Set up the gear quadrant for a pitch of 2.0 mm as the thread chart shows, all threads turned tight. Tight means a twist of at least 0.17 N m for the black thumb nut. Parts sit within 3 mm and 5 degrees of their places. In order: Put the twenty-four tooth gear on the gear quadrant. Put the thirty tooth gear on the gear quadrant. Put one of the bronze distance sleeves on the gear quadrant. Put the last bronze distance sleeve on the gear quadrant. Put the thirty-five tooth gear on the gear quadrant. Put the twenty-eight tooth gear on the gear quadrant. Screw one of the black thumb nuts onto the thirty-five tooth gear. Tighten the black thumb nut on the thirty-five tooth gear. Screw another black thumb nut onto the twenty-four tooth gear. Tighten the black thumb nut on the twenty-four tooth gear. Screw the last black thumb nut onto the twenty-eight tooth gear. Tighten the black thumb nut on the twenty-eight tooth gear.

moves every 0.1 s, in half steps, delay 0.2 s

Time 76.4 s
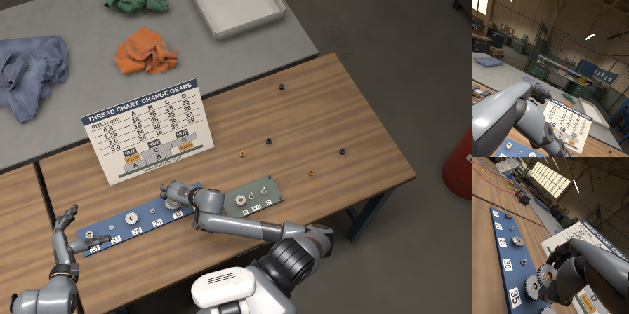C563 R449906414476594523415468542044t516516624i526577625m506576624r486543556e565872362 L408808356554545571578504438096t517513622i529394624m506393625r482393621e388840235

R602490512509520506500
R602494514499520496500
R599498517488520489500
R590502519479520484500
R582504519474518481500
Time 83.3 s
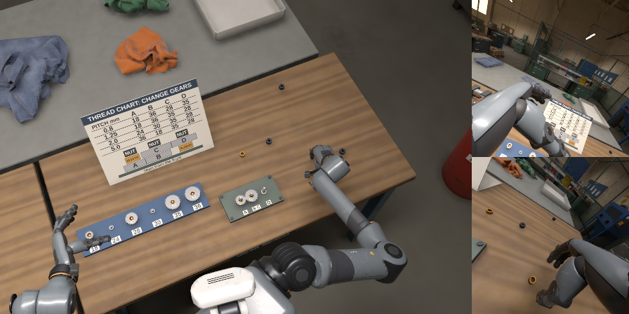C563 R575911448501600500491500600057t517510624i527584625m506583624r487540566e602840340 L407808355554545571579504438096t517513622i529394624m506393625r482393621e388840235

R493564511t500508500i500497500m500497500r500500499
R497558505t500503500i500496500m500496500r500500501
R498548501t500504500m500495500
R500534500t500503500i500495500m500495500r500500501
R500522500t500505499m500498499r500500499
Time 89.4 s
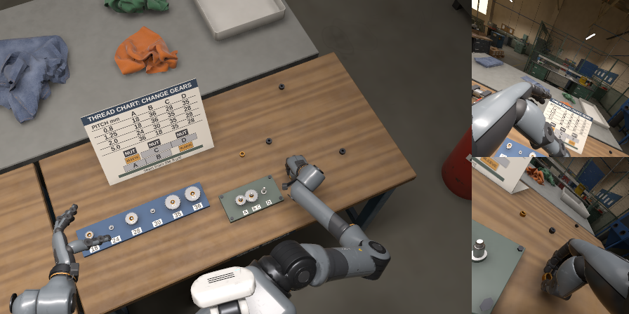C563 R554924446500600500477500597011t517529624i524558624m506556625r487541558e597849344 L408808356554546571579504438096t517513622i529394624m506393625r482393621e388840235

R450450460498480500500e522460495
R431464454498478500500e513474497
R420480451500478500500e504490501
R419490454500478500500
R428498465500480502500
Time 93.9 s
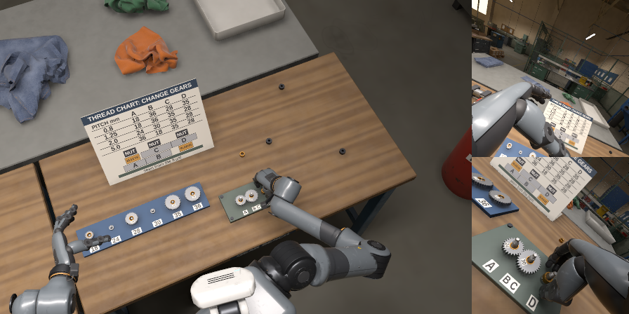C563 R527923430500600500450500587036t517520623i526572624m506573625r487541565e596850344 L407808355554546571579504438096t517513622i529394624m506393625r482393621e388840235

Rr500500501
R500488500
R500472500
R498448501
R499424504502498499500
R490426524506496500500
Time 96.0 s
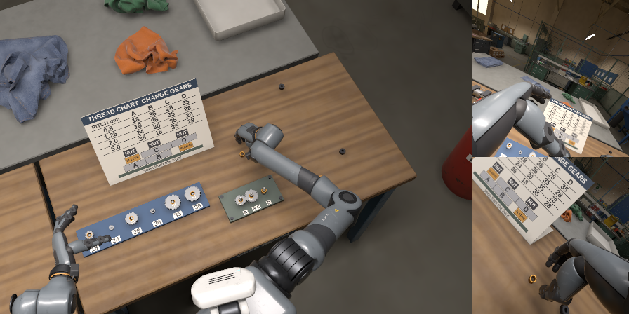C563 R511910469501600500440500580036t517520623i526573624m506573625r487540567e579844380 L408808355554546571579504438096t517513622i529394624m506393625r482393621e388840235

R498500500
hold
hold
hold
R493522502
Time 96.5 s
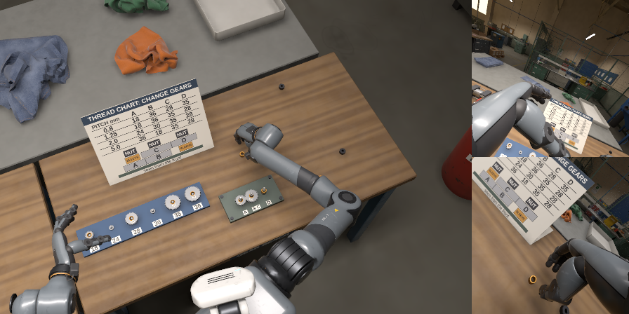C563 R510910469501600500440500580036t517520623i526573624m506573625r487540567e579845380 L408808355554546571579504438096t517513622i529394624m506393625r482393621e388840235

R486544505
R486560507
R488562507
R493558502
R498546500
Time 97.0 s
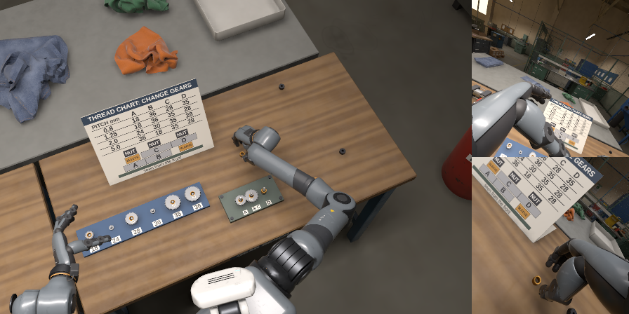C563 R508920470501600500440501580036t517520623i526573624m506573625r487540567e573851381 L407808355554546571579504438096t517513622i529394624m506393625r482393621e388840235

R500532500
R500522500
hold
R502510499500500500500m500501500
hold
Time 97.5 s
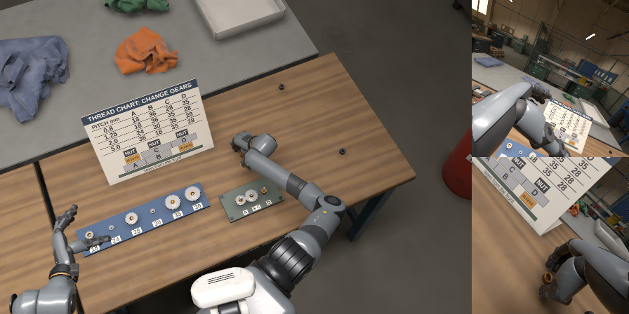C563 R507929470500600500440500580036t517520623i526572624m506572624r487540567e570854380 L408808355554545571579504438096t517513622i529394624m506393625r482393621e388840235

Ri500502500
Rt500502500i500499500m500497500
R502506499t500505500i500496500m500495500
R502504499
Rm500495500
Rt500505500i500496500m500495500
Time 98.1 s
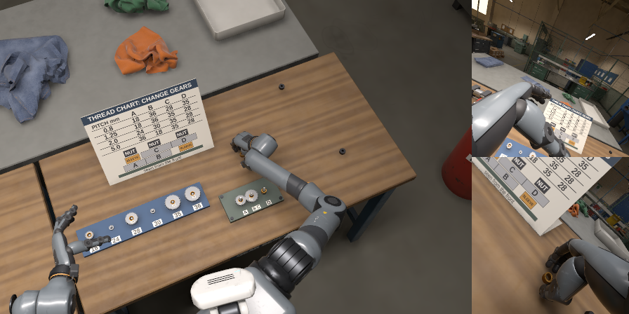C563 R507929470500600500440500580031t516522623i526570624m506569624r487540567e570854380 L407808355554545571579504438096t517513622i529394624m506393625r482393621e388840235

Ri500496500m500495500
Rt500505500m500495500
Rt500506500i500496500m500495500
Rt501506500i500496500m500495500
Rt501507499i500496500m500495500
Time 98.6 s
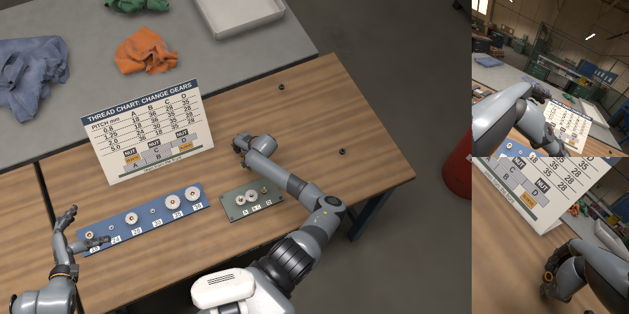C563 R507928470500600500440500580024t516524624i525565624m506562624r487540567e570854380 L408808355554545571579504438096t517513622i529394624m506393625r482393621e388840235

Rt501508499i500496500m500495500
Ri500496500m500495500
Rt500501500i500496500m500499500
Rt500502499i500499500m500499499
Rt501508498i500499499m500497498r500500499
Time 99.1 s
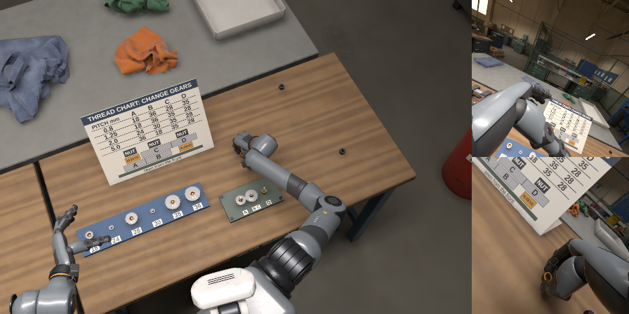C563 R507928470500600500439500580014t517527624i525559625m506556625r487540567e570854380 L408808355554545571579504438096t517513622i529394624m506393625r482393621e388840235

Rt501513497i500497499m500495498r500500497
Rt502517496i500495498m500493497
Rt501515496r500500497
Ri500494498r500500497
R500502500r500500497
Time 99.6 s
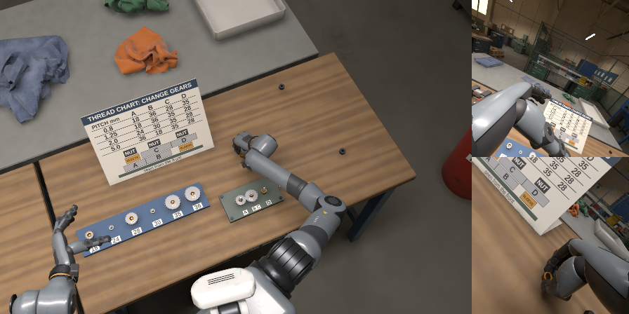C563 R507928470500600500439500580012t517529623i525559624m506556625r487540564e570854380 L408808355554545571579504438096t517513622i529394624m506393625r482393621e388840235

R500492500r500500497
R500480500r500500497
R500462498502500500500
R499452487504498501500r500501497
R498448458515498504500
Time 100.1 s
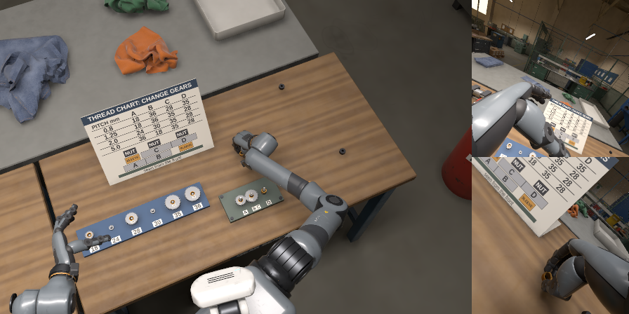C563 R507924470500600501440500580011t517530623i525559624m506555624r487540559e572852380 L407808356554546571579504438096t517513622i529394624m506393625r482393621e388840235

R499450425523498506500
R498458404521498505500r500501499
R497462398514496503500
R496470396
R495478398496498501500
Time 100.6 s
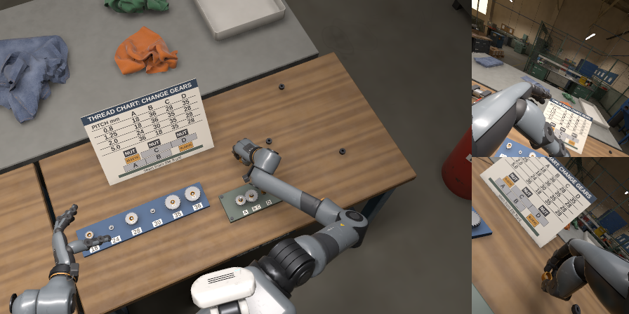C563 R507913454497599515438486578011t517530623i525559624m506555624r487542557e584852367 L408808355554545571578504438096t517513622i529394624m506393625r482393621e388840235

R495490398486498498500
R494496401481498495500e529472476
R496506412479498495500e519476488
R497514431481498495500
R500512461486498497500
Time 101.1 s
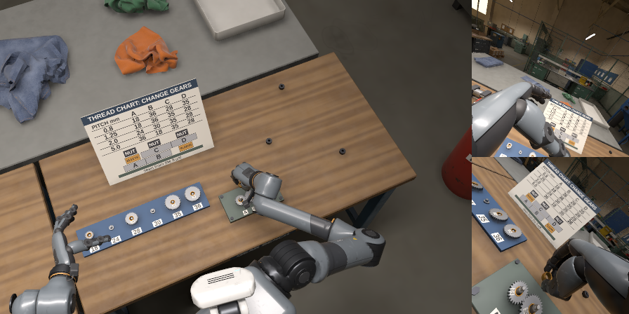C563 R506909425499600506437495577011t517530623i525559624m506555624r486542556e595849352 L408808355554545571578504438096t517513622i529394624m506393625r482393621e388840235

hold
hold
hold
R497506503
R495514503
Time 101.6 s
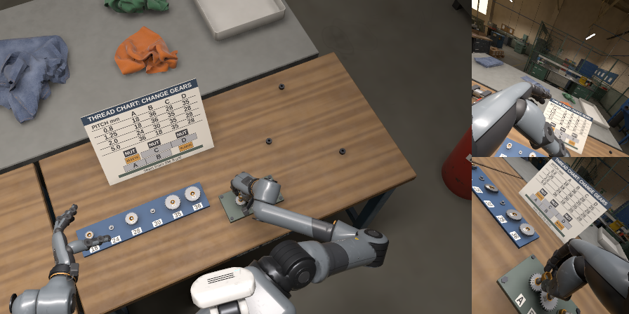C563 R506911420500600500436500577011t517530623i525559624m506555624r486542556e596848352 L407808356554546571579504438096t517513622i529394624m506393625r482393621e388840235

R495516503
R498514501
R500514500
R500516498
R500520500
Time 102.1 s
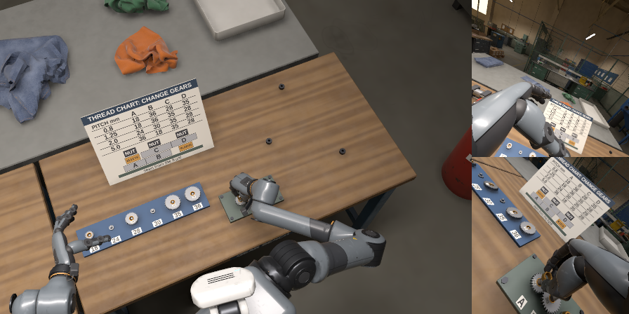C563 R505914421500600500436500577011t517530623i525559624m506555624r486542556e594849352 L407808355554546571579504438096t517513622i529394624m506393625r482393621e388840235

R500524500
R500522500
R500518500
R500510502t502511497m500495498r500501500
Rt502512497
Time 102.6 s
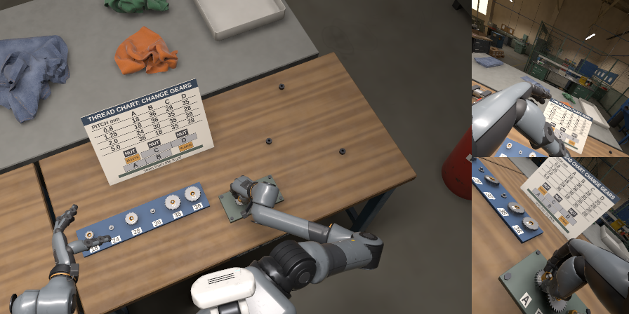C563 R505919421500600500436500577011t516530623i525559624m506555624r486542556e593852351 L408808355554546571579504438096t517513622i529394624m506393625r482393621e388840235

Rt503514497m500495498
hold
R500504500t502511498i500495499m500496499
Rt500504499i500499500m500499500
Rt500499500i500501500m500501500
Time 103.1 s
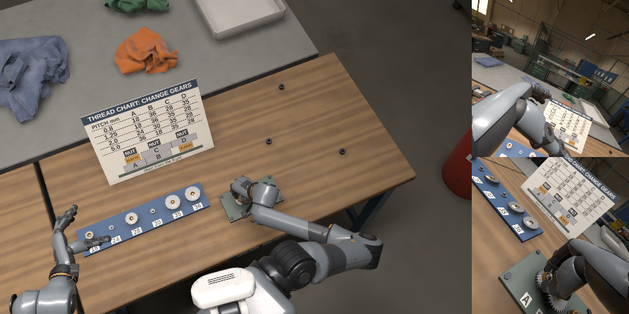C563 R505920421500600500436500577011t517529624i525559624m506554624r486543556e593852351 L408808355554545571578504438096t517513622i529394624m506393625r482393621e388840235

Rt500499500i500501500m500501500
Rt500498500i500502500m500502500
Rt500498500i500503500m500503500
Rt500495499i501508500m500509500r500499501
R500502500t500489499i501514500m500520500r500499505
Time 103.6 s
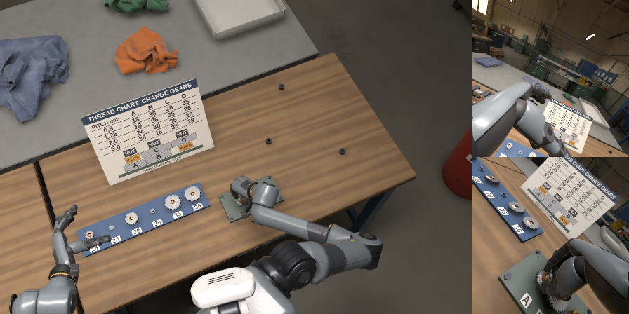C563 R505920421500600500436500577015t516526624i525560624m506556624r486543556e593853351 L407808355554546571579504438096t517513622i529394624m506393625r482393621e388840235

Rt501482499i502521500m500527499
Rt500483500i502521500m500530498r500499505
Rt500484500i502518500m500519499r500499505
Rm500509501r500499504
Rt500496500m500501502r500499504
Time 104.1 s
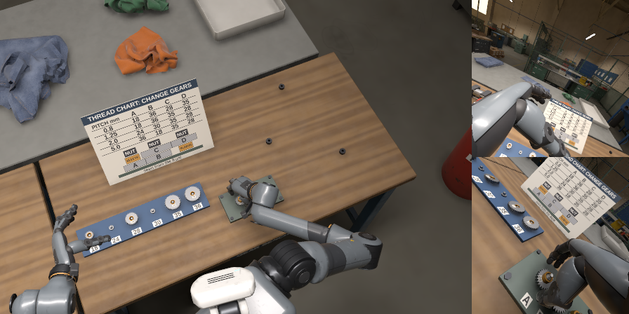C563 R505920421500600500436500577061t517508623i527584624m506588623r487542562e592853351 L407808355554546571579504438096t517513622i529394624m506393625r482393621e388840235

hold
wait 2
R500496500
R500480500
R496462499502500500500
R482448499506496501500
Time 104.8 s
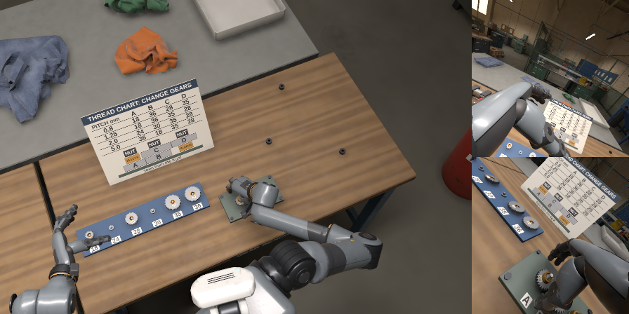C563 R505919421500600500436500577073t517502623i528591624m506592625r487540567e593852351 L407808355554546571579504438096t517513622i529394624m506393625r482393621e388840235

R464444503512492503500
R439458505519488507500
R421480502526486513500
R415494503527484515500
R413500500525482515500
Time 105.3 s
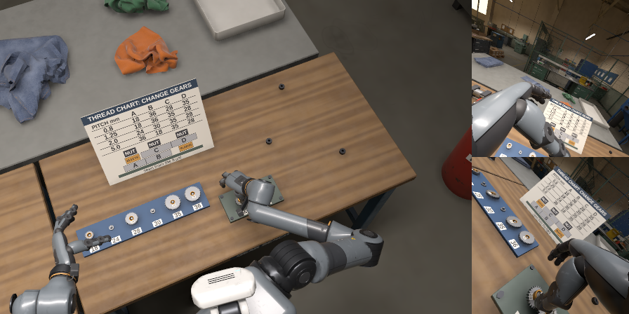C563 R495907422496599511431489572073t517502623i528591624m506592625r487540567e590855353 L408808355554546571579504438096t517513622i529394624m506393625r482393621e388840235

R409504501518480511500
R401506501507480506500
R402506502493480496500
R408506503483480487500
R418506504478482482500
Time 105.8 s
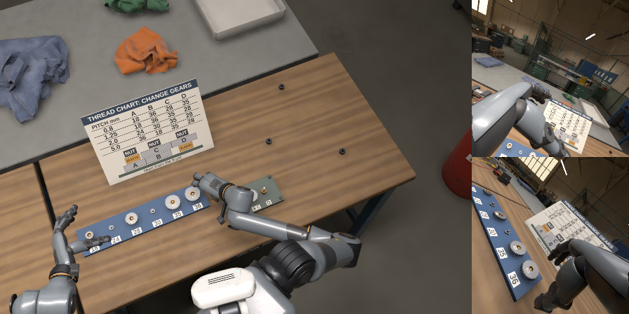C563 R469908422484596523422473556073t517502623i528591624m506592625r487540567e575865361 L408808355554546571579504438096t517513622i529394623m506393625r482393621e388840235

R426506500476482479500
R432506493480482482500
R438504490483484485500
R463502493490490491500
R486498497
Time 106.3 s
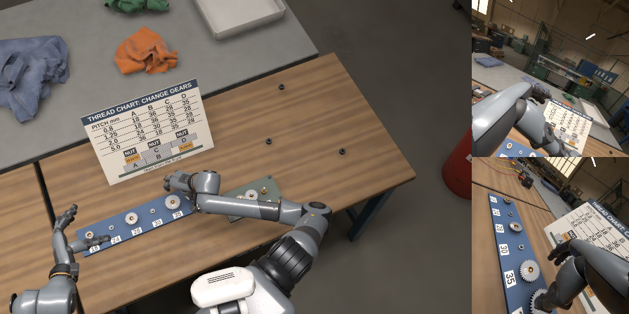C563 R449910421498600503410497544073t517502623i528591624m506592625r487540567e556862382 L407808356554546571579504438096t517513622i529394624m506393625r482393621e388840235

hold
hold
R502500500
hold
R496512499
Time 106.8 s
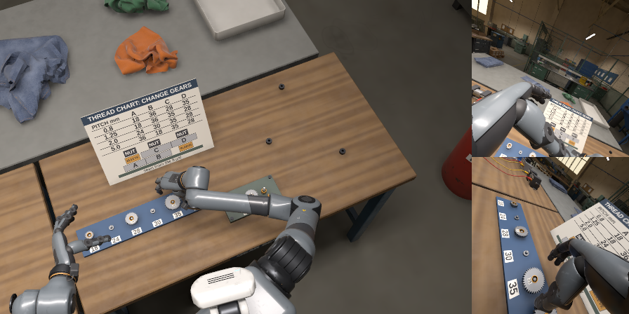C563 R446910420500600500409500542073t517502623i528591624m506592625r487540567e554862383 L408808355554546571579504438096t517513622i529394624m506393625r482393621e388840235

R493528496
R489544493
R489554493
R493552496
R497542497
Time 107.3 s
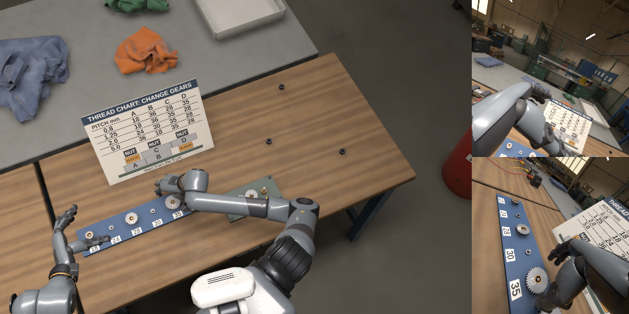C563 R444915420500600500409500542073t517502623i528591624m506592625r487540567e552864382 L407808355554546571579504438096t517513622i529394624m506393625r482393621e388840235

R500532498
R502522500
R502514500
hold
hold
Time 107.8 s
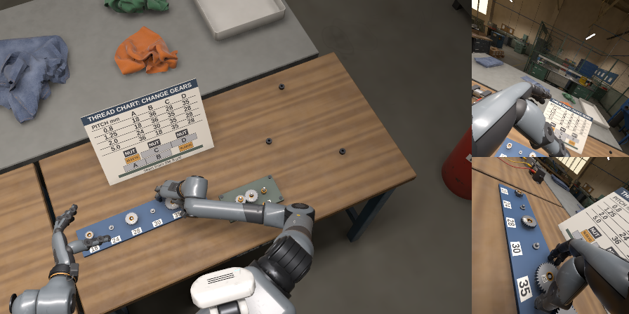C563 R443925419500600501409499542073t517502623i528591624m506591624r487540567e549867379 L408808355554546571579504438096t517513622i529394624m506393625r482393621e388840235

hold
R502504500t500504501i500495501m500497501
R502500500t500507500i499493500m500495500
hold
Ri500495500m500495500
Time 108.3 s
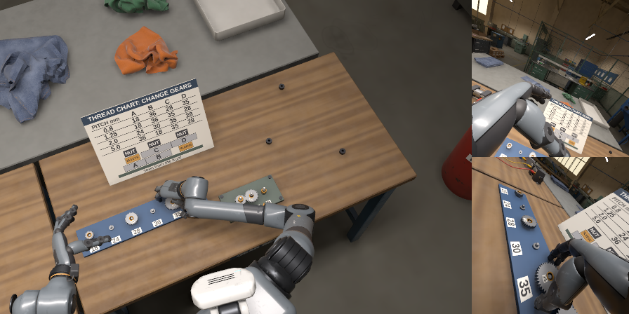C563 R443925419499600501409499542070t517503624i527589625m506591624r487540567e550867379 L408808355554545571579504438096t517513622i529394624m506393625r482393621e388840235

Rt500499500i499494500m500495500
Rt500499500m500495500
Ri500495500m500495500
Ri500495500m500495500
Rm500496500
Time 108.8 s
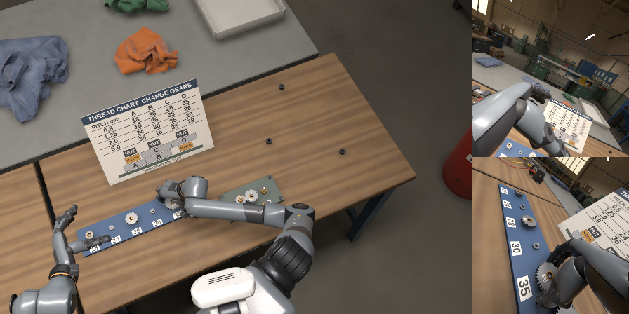C563 R443925419500600500409500542059t517507623i527581624m506584624r487540567e550867379 L408808355554546571579504438096t517513622i529394624m506393625r482393621e388840235

Ri500501500m500496500
Ri500501500m500496500
Rt500502500i500499500m500500501
Rt501508500i500496500m500498500r500500499
Rt501514500i499493500m500495499r500500497
Rt501517499i499491499m500493498
Rr500500497
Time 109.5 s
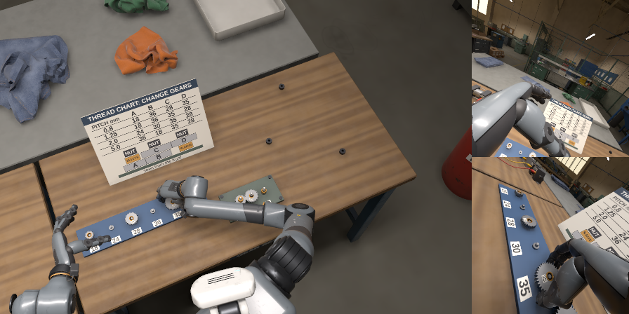C563 R443925419500600500409500542053t517509623i526579625m506578624r487540566e550867379 L407808355554546571579504438096t517513622i529394624m506393625r482393621e388840235

Rt501517498i499490498m500491498r500500497
Ri499490499r500500497
R500500500r500500497
R500490498
R500476498t500516499r500500497
R502458500
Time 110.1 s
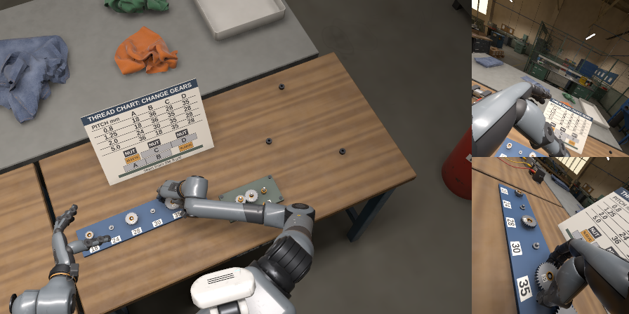C563 R443925419500600500409500542052t517510623i526578625m506578624r487540561e550867380 L407808355554546571579504438096t517513622i529394624m506393625r482393621e388840235

R512446501503504503500
R541448502512512511500t501517499r500501499
R571460504518518519500
R584472503521520522500
R582478502523518522500t502517499i499492499r500501499
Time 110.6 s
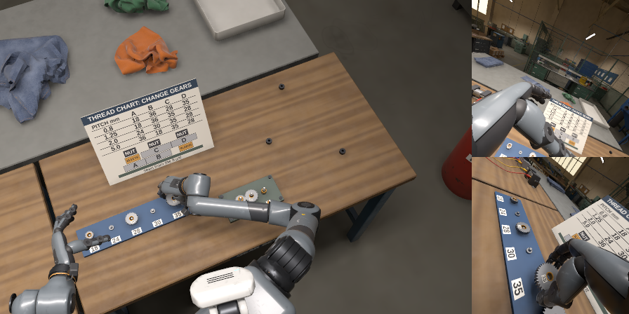C563 R449914420495600506412493547052t516509624i526578625m506578624r487541558e561865375 L407808356554545571579504438096t517513622i529394623m506393625r482393621e388840235

R578484503526518521500
R580488504526520519500
R588490504521522516500
R596492504515522508500
R595492508499522498500
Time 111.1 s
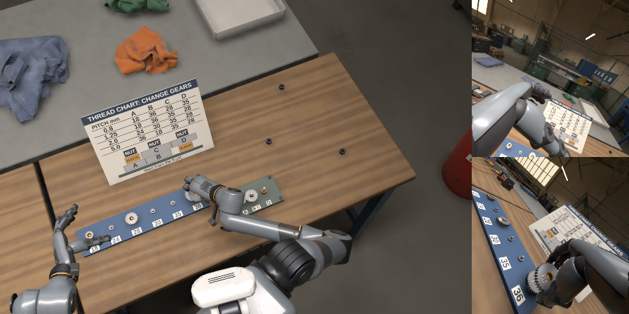C563 R468909422480594527424468557052t516509624i526578625m506577624r487542557e577868355 L408808356554546571578504438096t517513622i529394624m506393625r482393621e388840235

R588496510482522489500e546458499
R579498512472522487500e547446526
R576500511469520486500
R577502507469520486500
R580506504470520486500
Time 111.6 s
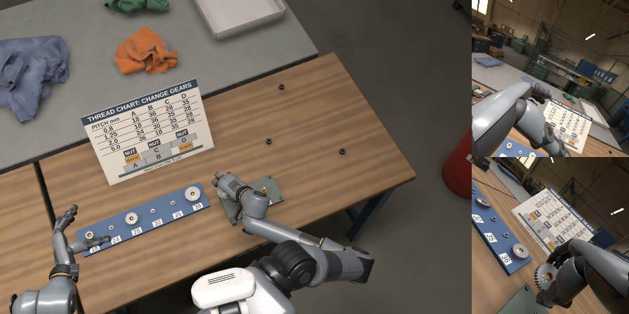C563 R495908424490597523438476574052t516509624i526578625m506577624r487542557e591857346 L408808356554546571579504438096t517513622i529394624m506393625r482393621e388840235

R578510503476518490500
R567512503481516493500
R539508500488510497500
R513502499
hold
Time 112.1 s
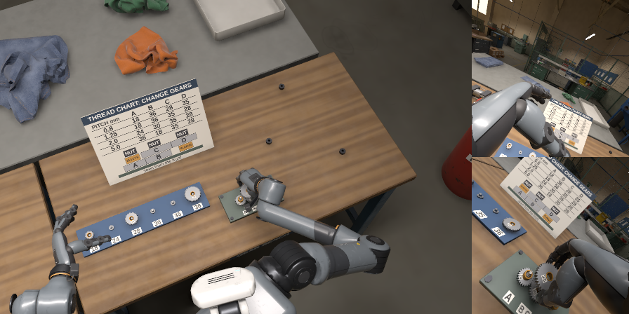C563 R514911424500600502449498586052t516509624i526578625m506577624r487542557e596848347 L408808355554545571579504438096t517513622i529394624m506393625r482393621e388840235

hold
R497508503
R499516506
R499518504
R498516501
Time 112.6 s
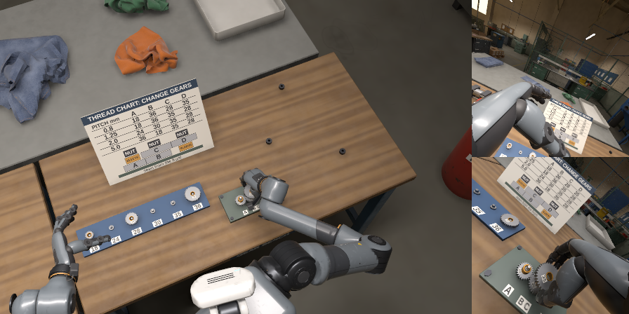C563 R515912425500600500450500587052t516509624i526578625m506577624r487542557e597848347 L407808355554546571579504438096t517513622i529394624m506393625r482393621e388840235

R500514500
R500516500
R500520498
R500524498
R500522500
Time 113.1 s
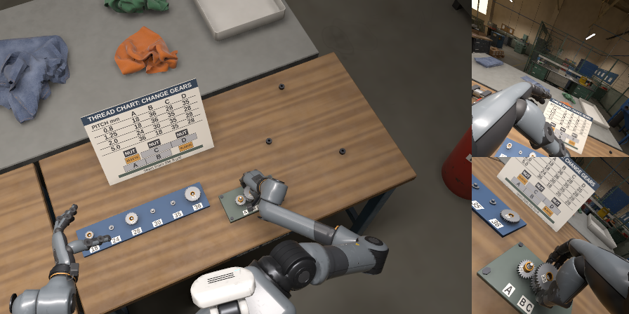C563 R515917425500600500450500587052t516509624i526578625m506577624r487542557e595851347 L407808355554546571579504438096t517513622i529394624m506393625r482393621e388840235

R498516500
R498508500
hold
hold
hold
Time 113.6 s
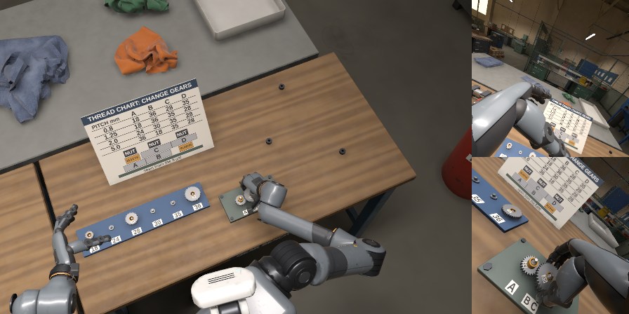C563 R515921425500600500450500587052t516509624i526577625m506577624r487542557e594853346 L408808355554546571578504438096t517513622i529394624m506393625r482393621e388840235

R500504500t501509500i500496500m500496500
Rt500501500i500501500m500500501
Rt500499500m500501500
Rt500499500i500502500m500502500
R500502500t500498500i500502500m500502499
Rt500498500i500503500m500503500
Rt501494500i501509500m500508500r500499504
Rt501496500m500508500r500498506
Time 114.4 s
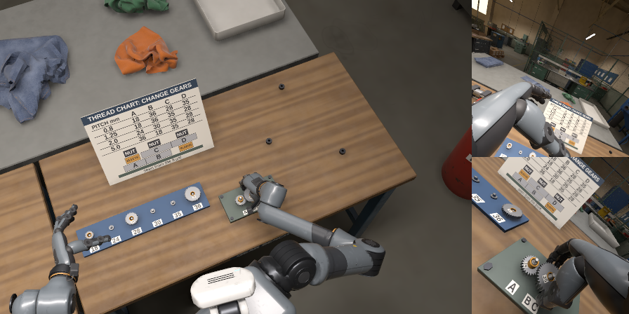C563 R515922425500600500450500587057t516506624i527579625m506579625r487542557e594853346 L407808355554546571579504438096t517513622i529394624m506393625r482393621e388840235

Rt501500500r500498506
Rt500503500r500499506
Rr500500504
R500498500
R500488500
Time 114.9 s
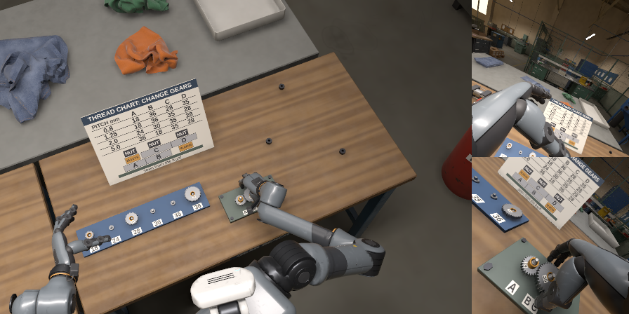C563 R515922425500600500450500587068t517504624i527588625m506588624r487540565e594853346 L407808355554546571579504438096t517513622i529394624m506393625r482393621e388840235

R500472500r500500501
R493454496502498500500
R481436493506496501500
R460440488514490503500
R435460481521484505500e491518496
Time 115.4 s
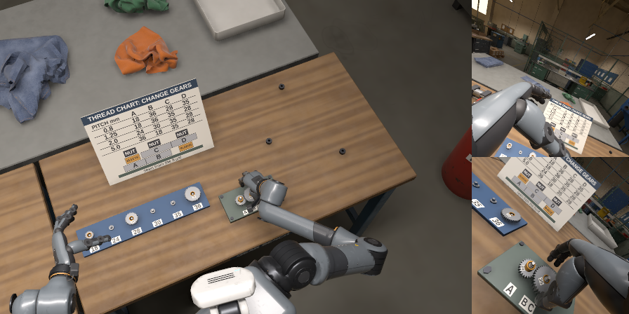C563 R514916425500600501449499586067t517505624i527588625m506588624r487540567e595851347 L407808355554546571579504438096t517513622i529394624m506393625r482393621e388840235

R419478477527482509500e479538486
R419488477530482512500e472548472
R423492478531482516500
R425494479529484518500
R421496478527482517500
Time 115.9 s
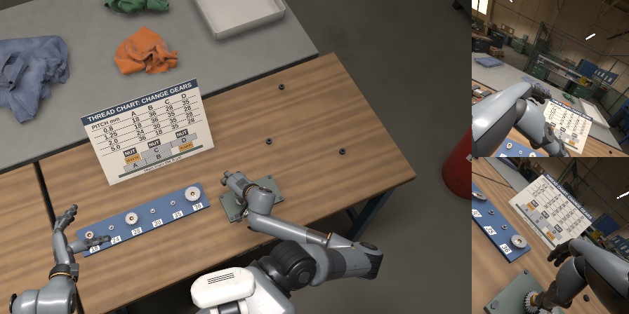C563 R495906420491597523438476575067t517505624i527588625m506588624r487540567e590860341 L407808356554546571579504438096t517513622i529394624m506393625r482393621e388840235

R413498476524480519500
R405502478517478515500
R400502479508478508500
R400502481503478505500
R399504482501478504500
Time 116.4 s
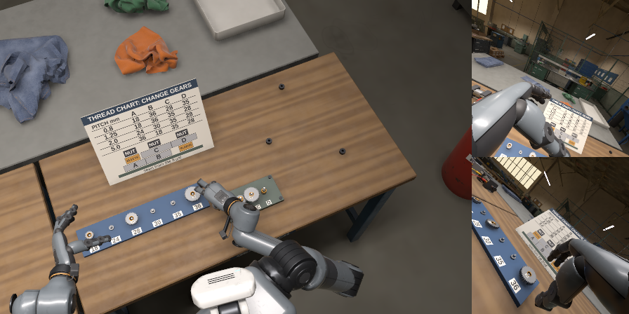C563 R471905415472588539432453556067t517505624i527588625m506588624r487540567e576872338 L408808355554546571579504438096t517513622i529394624m506393625r482393621e388840235

R401506485498478500500e453510579
R401506485492478492500e449498603
R404506488486478484500
R411506492481482479500
R421506494480484474500
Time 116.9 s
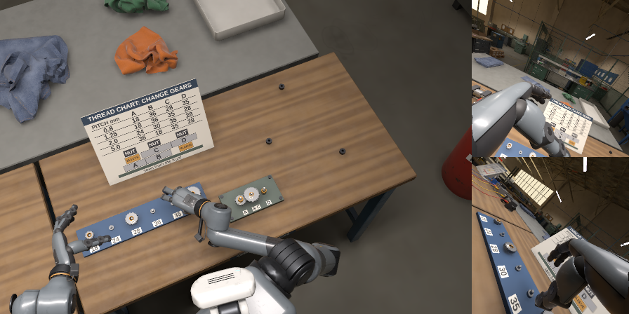C563 R446906410466588532422454543067t517505624i527588625m506588624r487540567e565875354 L408808355554546571579504438096t517513622i529394624m506393625r482393621e388840235

R427508494480484472500
R427508494480484472500
R425508493480484472500
R425508493484484473500
R429510494487484478500
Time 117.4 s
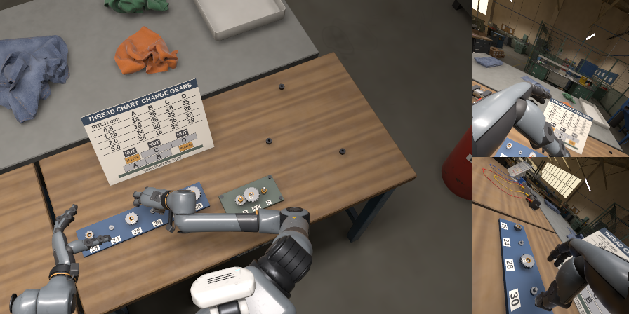C563 R422908407487599509407484534067t517505624i527588625m506588624r487540567e538867382 L408808355554546571579504438096t517513622i529394624m506393625r482393621e388840235

R448508495491488485500
R476504498
hold
hold
R502498500
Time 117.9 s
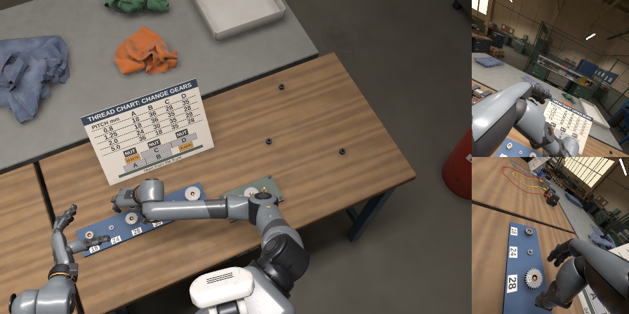C563 R409911405501600501403501525067t517505624i527588625m506588624r487540567e522862386 L407808355554546571579504438096t517513622i529394624m506393625r482393621e388840235

hold
R498502500t500502500i500498500m500498500
R495518495i500499500
R492534492498500501500t500508500i500496500m500496500r500500498
R490546489t500501500i500499500m500499500r500501500
